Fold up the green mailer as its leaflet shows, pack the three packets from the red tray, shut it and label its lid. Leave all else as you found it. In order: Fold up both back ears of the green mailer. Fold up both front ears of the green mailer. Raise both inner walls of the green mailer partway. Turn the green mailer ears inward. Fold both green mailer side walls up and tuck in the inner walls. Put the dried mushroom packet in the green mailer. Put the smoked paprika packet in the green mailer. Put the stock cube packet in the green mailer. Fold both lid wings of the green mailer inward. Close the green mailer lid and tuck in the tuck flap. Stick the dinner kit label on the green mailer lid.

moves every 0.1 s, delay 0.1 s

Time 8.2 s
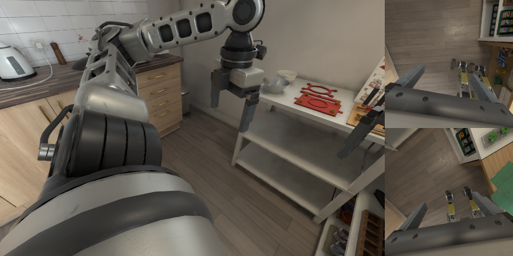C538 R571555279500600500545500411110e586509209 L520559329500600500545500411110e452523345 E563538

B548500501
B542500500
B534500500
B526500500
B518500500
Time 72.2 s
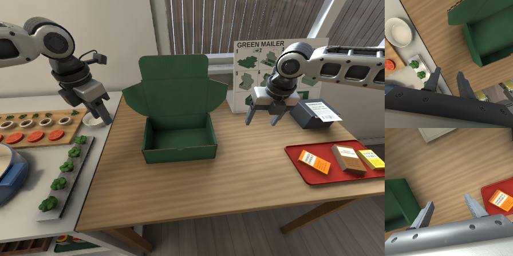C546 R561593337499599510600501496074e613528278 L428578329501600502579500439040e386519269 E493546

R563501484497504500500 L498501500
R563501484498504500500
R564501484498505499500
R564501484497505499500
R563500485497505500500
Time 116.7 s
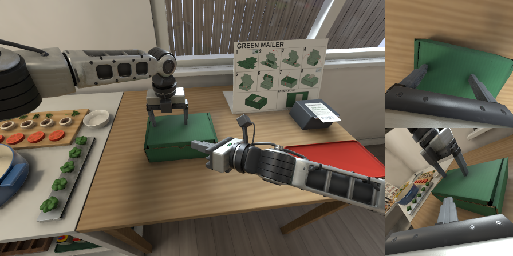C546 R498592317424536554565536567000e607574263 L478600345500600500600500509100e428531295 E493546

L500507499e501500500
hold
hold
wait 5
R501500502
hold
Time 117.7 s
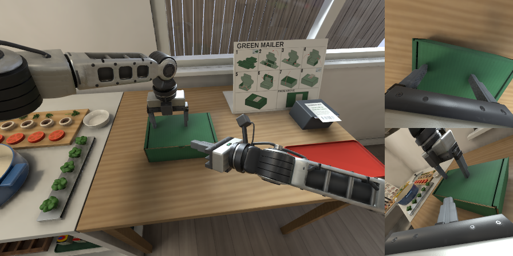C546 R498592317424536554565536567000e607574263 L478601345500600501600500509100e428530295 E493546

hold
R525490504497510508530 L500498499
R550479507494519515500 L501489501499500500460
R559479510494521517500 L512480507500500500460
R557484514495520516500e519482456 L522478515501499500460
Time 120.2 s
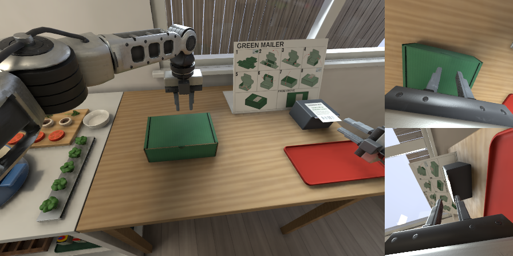C546 R631599346472513595502599487030e623556236 L490588353500600500599500511034e447528295 E493546

R500502500
hold
R500501500
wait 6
R500500499
hold
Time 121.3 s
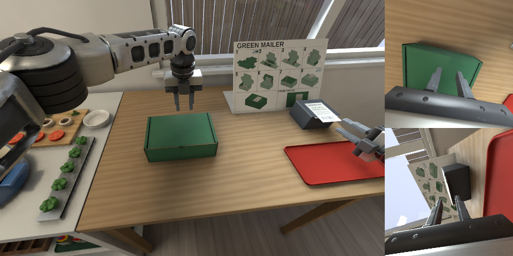C546 R631600346472514595502599486030e623556236 L490588353500600500599500511034e447528296 E493546

hold
hold
R498502510500500501496
R496504520500500501494
R496504521
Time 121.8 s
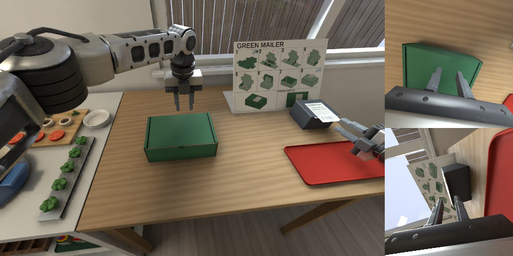C546 R630601350472514595501599486024e622558240 L490588353500600500599500511034e447528296 E493546

R496503516500500500494
R497502509
R499501504500500500482
hold
hold
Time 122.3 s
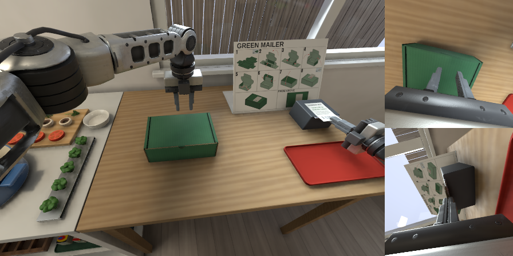C546 R629601355472513595501599487000e621561244 L490588353500600500599500511034e447528296 E493546

hold
Re497508497
Re495512495
Re495511496
R500498499
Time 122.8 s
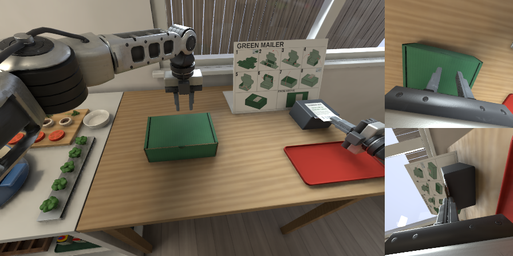C546 R629601355472513595501599487000e619564242 L490588353500600500599500511034e447528296 E493546

R501491498
R501479496
R501470493
R488469495e508481484
R469473498
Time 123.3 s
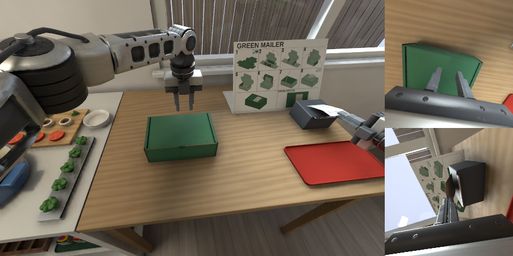C546 R628590353472514595501599486000e623556236 L490588353500600500599500511034e447528296 E493546

R454480501
R445489502
R440494503500500500500
R439495504
R439495504
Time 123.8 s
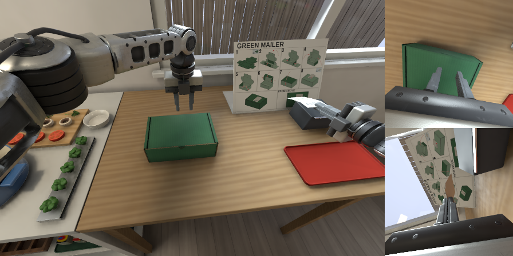C546 R598583354473514595501599486000e622560232 L490588353500600500599500511034e447528296 E493546

R440495503499500500500
R440495502
R440496501
R440498498e483527517
R440499493e480527516
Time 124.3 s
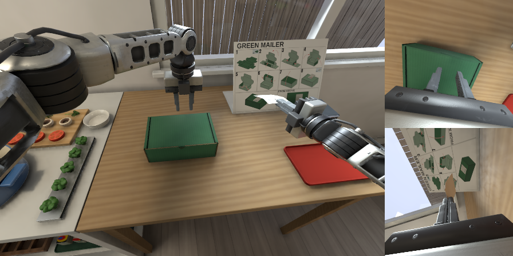C546 R564581355473515595501599485000e614574239 L490588353500600500599500511034e447528296 E493546

R441501488499499500500e474531511
R442502483e468534506
R443503480e464534503
R444504478e460533501
R444505478e455530500
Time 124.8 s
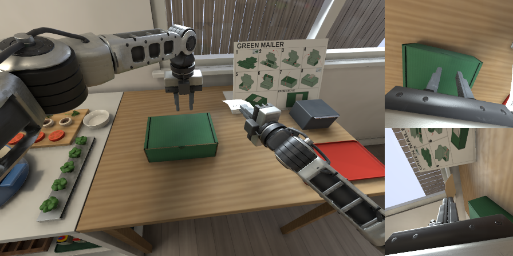C546 R532582345472516595501599484000e595593242 L490588353500600500599500511034e447528296 E493546

R444504479499500500500e452527498
R444504478e449524496
R444505478e448520493
R448509481e453514490
R456513485e461508488
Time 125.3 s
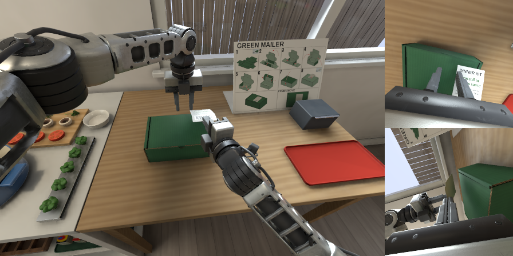C546 R502585334473516595501599483000e568605239 L490588353500600500599500511034e447528296 E493546

R470521491e476504487
R486528497e491502488
R496523501
R500511501
hold
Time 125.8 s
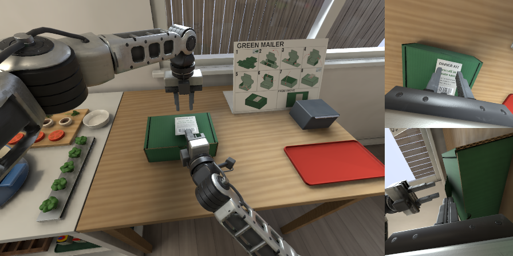C546 R494595331472516595501599483000e561606234 L490588353500600500599500511034e447528296 E493546

hold
R500500500
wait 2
R500502498 L500520500
R499503496e505499502 L500538500
Re505499503 L500534499
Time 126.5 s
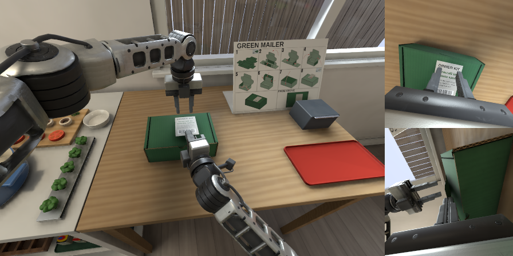C546 R493596330472516595501599483000e562606234 L490597353500600500599500511034e447532296 E493546

L500518500
L500507500
R500500500500500500510
R500499500500500500509
R500499499
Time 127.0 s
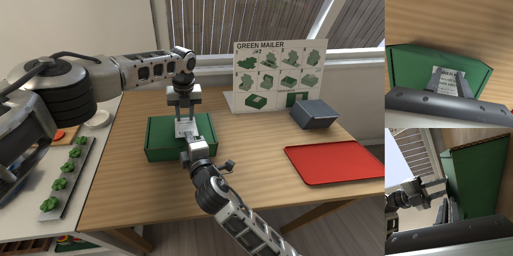C546 R493596331472516595501599483010e562606234 L490601353500600501599500511034e448535296 E493546

R501499497 L500504500
R502498494
R505497486e514498498
R511495479e526495501
R528490487e537491501 L500500498
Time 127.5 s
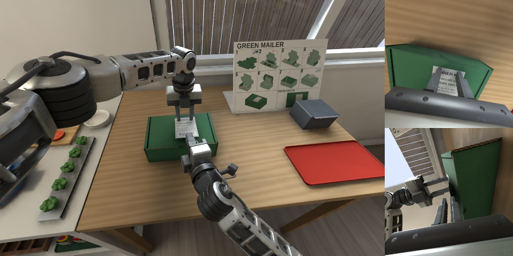C546 R496594324472516595501599483009e569605233 L490601353500600501599500511034e448535296 E493546

R544485500e545486502 L501496495
R550481512e548482509 L502495487e488490501
R549480520e547477515 L502498481e483489501
R548480524e546473517 L501505485
R549480525 L500508493
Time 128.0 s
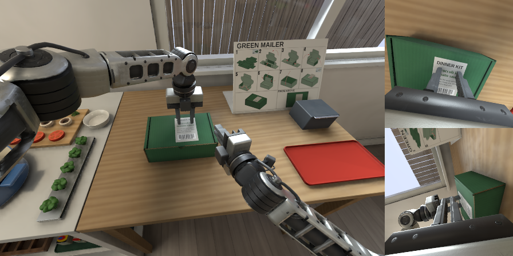C546 R522585331472516595501599483009e594594239 L491600347500600501599500511034e442531296 E493546

R549480525 L500506498
R545481523500500500540e531470502 L500504498
R527489514500500500540e516484499 L500499497
R509497504500500500540e504496499 L500495493
R501500500500501500532e499501500 L501494487
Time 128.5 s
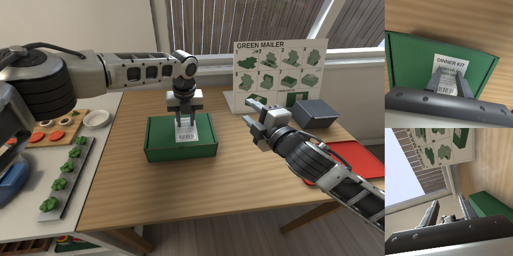C546 R540577340472517594501599483050e608581241 L491600345500600500599500511034e440530296 E493546

Re498501500 L502499482
L502506486
L501509493
L500507497
L500504498
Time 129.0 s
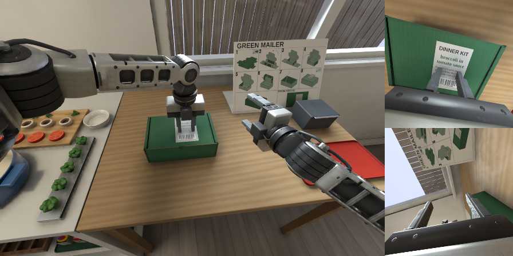C546 R539577340472516595501599483080e608582241 L492601339500600501599500511034e437530296 E493546

L500499496
L500494493
L501494487
L502498482
L502506486
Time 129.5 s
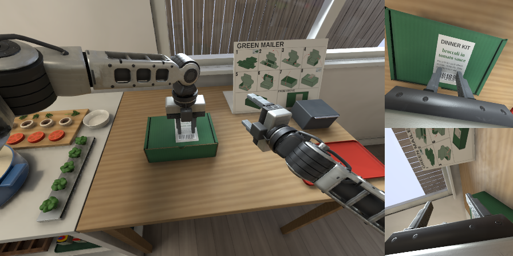C546 R539577340472517595501599483080e608582241 L493600334500600500599500511034e434528295 E493546

L501510493
L501508497
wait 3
L500505499
hold
hold
L500492499
